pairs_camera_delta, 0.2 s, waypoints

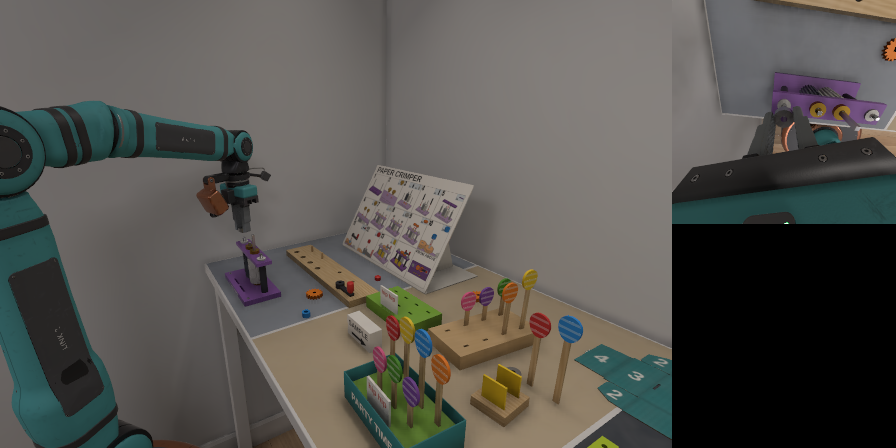R -264 7 1079, 4 95 31, 76 17 -63, 26. Base. Camera 1281, -4 -95 -31

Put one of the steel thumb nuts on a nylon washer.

position x=+0 y=+10 z=+3 rotation rx=+0.2 ry=+0.3 rz=+0.2 grip=-9
